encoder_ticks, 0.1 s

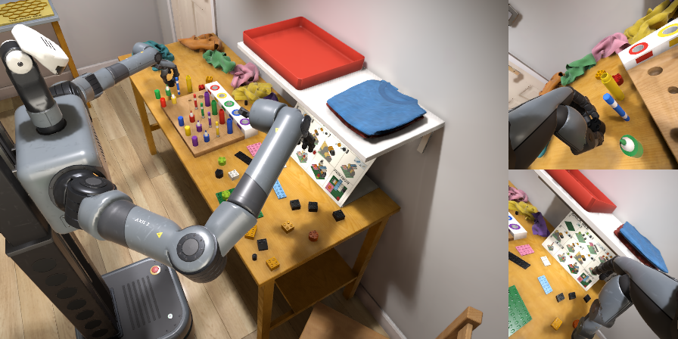R joints 66 74 -42 94 -97 73 -163, 603 -196 338, -1 1 -100, 95 30 0, 96, tips 17 -13 122, 29 106 123, 6 107 125, -18 107 121. L joints 10 62 5 58 62 -51 -6, 498 742 54, -1 1 -100, -92 -40 0, 23, tips 17 -27 123, 25 -66 124, 6 -66 124, -13 -40 62. Torso joints 611. Base. Camera 194 -824 1045, 30 62 -72, 90 -43 1
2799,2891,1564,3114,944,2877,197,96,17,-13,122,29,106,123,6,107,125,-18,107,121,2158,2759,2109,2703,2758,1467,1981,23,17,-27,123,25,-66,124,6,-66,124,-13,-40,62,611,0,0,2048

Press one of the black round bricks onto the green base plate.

2798,2891,1564,3115,944,2875,198,96,17,-13,122,29,106,124,6,107,125,-18,107,121,2081,2808,2149,2831,2763,1420,2065,8,20,-54,113,24,-52,120,6,-51,118,-13,-40,60,612,0,0,2048
